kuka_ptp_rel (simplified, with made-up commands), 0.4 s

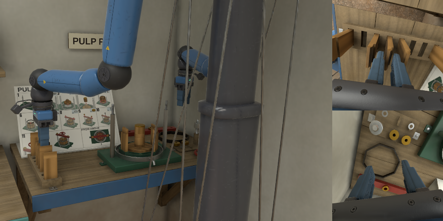R joints 8 8 91 0 -100 -36, 485 -274 940, 0 0 -100, -47 88 0, 54. L joints 27 1 85 0 -87 -119, 403 377 859, 0 0 -100, 100 -3 0, 18. Torso joints 835. Base. Camera -803 650 1270, 82 -53 -23, -53 -85 5

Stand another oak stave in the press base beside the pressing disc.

L: PTP_REL {A1 0.12, A2 0.19, A3 -1.12, A4 -0.01, A5 0.91, A6 -0.13}
L: GRIP(0.0)
